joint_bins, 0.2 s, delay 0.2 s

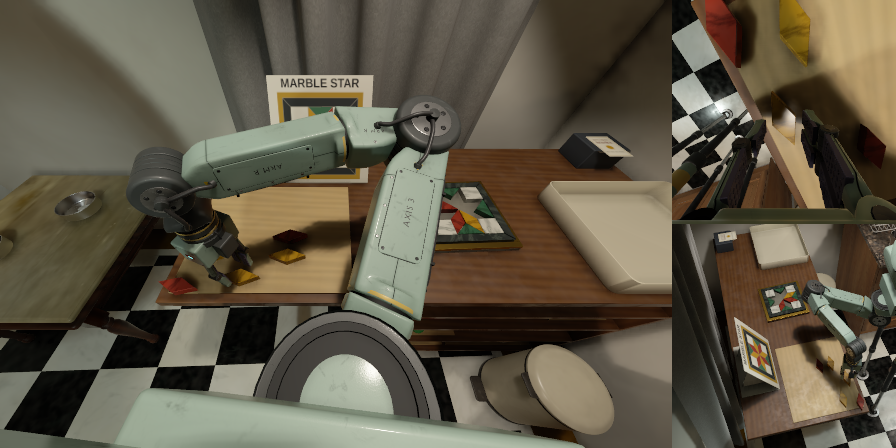R joints 20 106 -76 135 -69 88 43, 430 251 861, 0 0 -100, 96 -29 0, 45. Torso joints 581. Base. Camera 230 7 1303, 61 6 -79, 10 -100 0

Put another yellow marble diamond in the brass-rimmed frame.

128 127 125 129 125 127 128 96 128 128 128 128
